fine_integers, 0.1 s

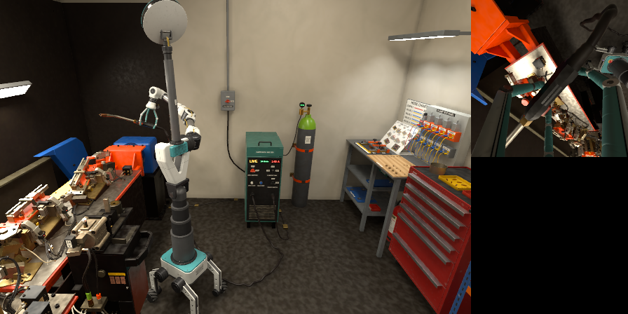R 658 -318 1249, 17 33 -93, -88 48 1, 80, tips 0 -18 201, 63 30 201, -46 24 200. Base. Camera -1190 1145 1830, 50 -78 -36, -84 -54 0
65789,-31818,124921,-14309,24106,2880,8032,0,-1773,20093,6285,3011,20118,-4649,2389,20041,0,0,0

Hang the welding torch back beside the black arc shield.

65724,-31533,125249,-14322,23996,2942,6519,-100,1528,18793,5105,1420,20153,-2544,-417,19444,-7,5,1
